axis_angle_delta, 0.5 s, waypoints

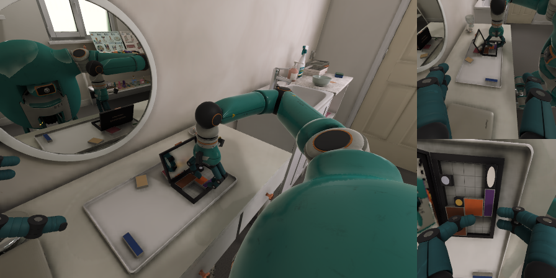R 397 -207 816, 0 0 -100, -100 -3 0, 33, tips 0 -26 130, 12 24 131, -12 24 131. L 429 169 1056, 7 -84 -54, -100 -3 -8, 126, tips 0 75 145, 12 -74 147, -12 -74 147. Base. Camera 125 177 1266, 49 -70 -52, -80 -59 4

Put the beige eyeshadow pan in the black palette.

right position: 12.4 13.3 0.3; rotation: -0.03 0.05 1.00 34.6; gripper: 4.1; thumb: 0.0 -0.4 -0.1; index: 0.0 0.5 0.0; middle: 0.0 0.5 0.0
left position: 0.0 0.0 0.0
